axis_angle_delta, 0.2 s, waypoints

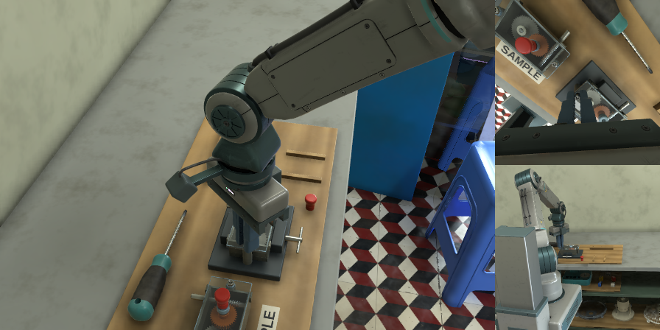R 574 112 891, 0 1 -100, 84 -54 -1, 8. Camera 414 541 1438, 26 -70 -67, -94 -34 -1

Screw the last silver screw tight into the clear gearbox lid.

position: 0.0 0.1 0.0; rotation: 0.00 0.00 -1.00 18.0; gripper: 2.3
